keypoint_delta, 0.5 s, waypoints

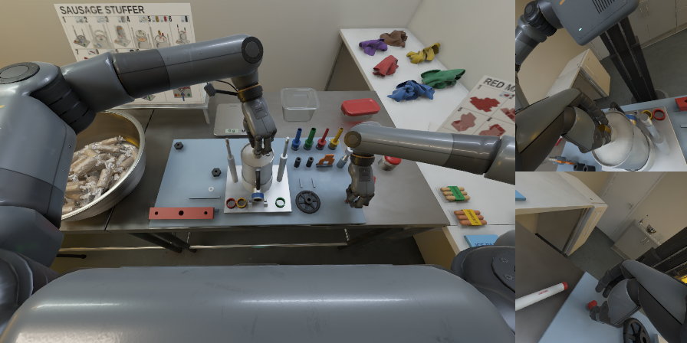R 333 590 263, 0 100 0, 2 0 -100, 27, tips 17 25 124, 25 68 125, 6 69 125, -13 40 67. L -3 425 344, -1 100 0, -52 0 86, 11, tips 17 -32 124, 24 -58 125, 6 -60 125, -14 -43 56. Base. Head 0 58. Camera 655, 0 85 52, 100 0 0

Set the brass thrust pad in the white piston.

R500500499500500506500501497t500500500i500500500m500500500r500500499 L500503500498500504503501496t500501500i500498500m500499500r500500500 B500500500
